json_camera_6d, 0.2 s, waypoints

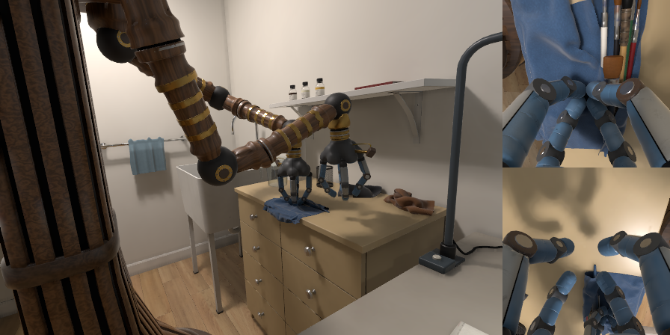R 312 81 849, 16 96 23, -95 9 29, 48, tips 0 -34 179, 34 0 179, 0 33 178, -33 0 178. L 178 135 1015, 7 98 18, 26 -19 95, 8, tips 0 14 179, 14 0 178, 0 -14 179, -14 0 179. Base. Camera 494, -7 -98 -18
{"right": {"position": [0.312, 0.081, 0.849], "rotation": [-0.255, 0.267, -0.929, -0.954, 0.089, 0.287], "gripper": 0.048, "thumb": [0.000, -0.034, 0.179], "index": [0.034, 0.000, 0.179], "middle": [0.000, 0.033, 0.178], "ring": [-0.033, 0.000, 0.178]}, "left": {"position": [0.178, 0.135, 1.015], "rotation": [-0.963, 0.019, 0.271, 0.262, -0.187, 0.947], "gripper": 0.008, "thumb": [0.000, 0.014, 0.179], "index": [0.014, 0.000, 0.178], "middle": [0.000, -0.014, 0.179], "ring": [-0.014, 0.000, 0.179]}, "base": [0.000, 0.000, 0.000]}

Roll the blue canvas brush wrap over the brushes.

{"right": {"position": [0.312, 0.081, 0.849], "rotation": [-0.255, 0.267, -0.929, -0.954, 0.089, 0.287], "gripper": 0.048, "thumb": [0.000, -0.034, 0.179], "index": [0.034, 0.000, 0.179], "middle": [0.000, 0.034, 0.179], "ring": [-0.034, 0.000, 0.179]}, "left": {"position": [0.184, 0.134, 1.020], "rotation": [-0.962, 0.020, 0.271, 0.263, -0.188, 0.946], "gripper": 0.009, "thumb": [0.000, 0.015, 0.179], "index": [0.014, 0.000, 0.179], "middle": [0.000, -0.014, 0.179], "ring": [-0.014, 0.000, 0.180]}, "base": [0.000, 0.000, 0.000]}
